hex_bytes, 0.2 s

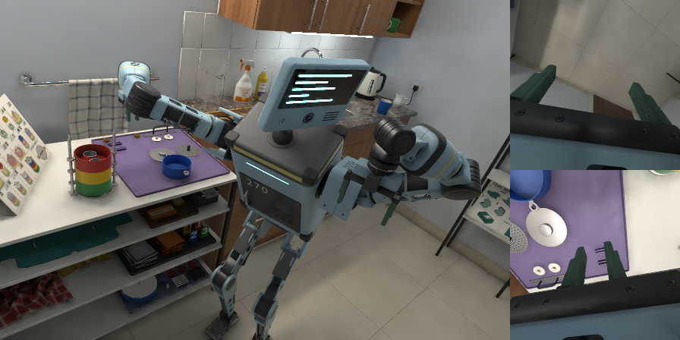R -394 695 1444, -1 100 0, -76 -1 -65, 27. L 378 496 743, 0 100 0, 84 0 -54, 110. Base. Camera 921, 10 50 86, 98 -20 0

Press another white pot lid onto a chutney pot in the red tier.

6A362A8B7800800800C05800800800800800800000800800800
